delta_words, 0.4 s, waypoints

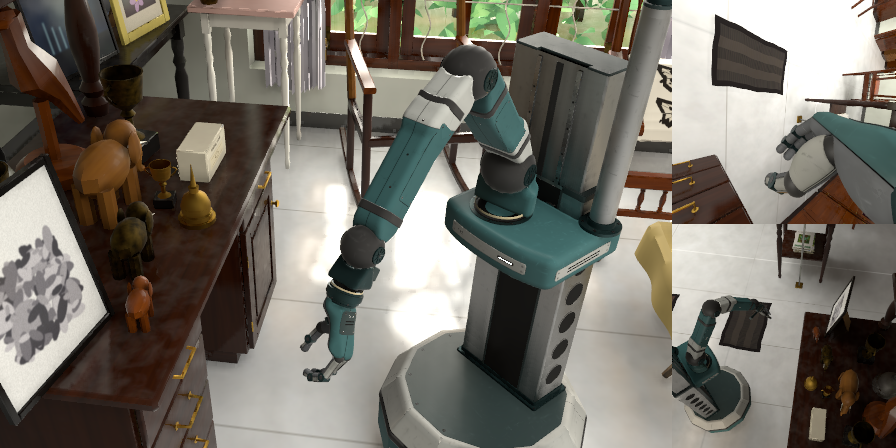R -37 922 920, -64 75 18, 29 45 -85, 32, tips 15 23 124, 21 70 126, 4 70 126. Camera 1157, 1 56 83, 100 -1 0

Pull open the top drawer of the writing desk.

R left 100 down 69 away 84 tipaway 14 ccw 18 tipleft 8 close 1t500500500i500500500m500499500
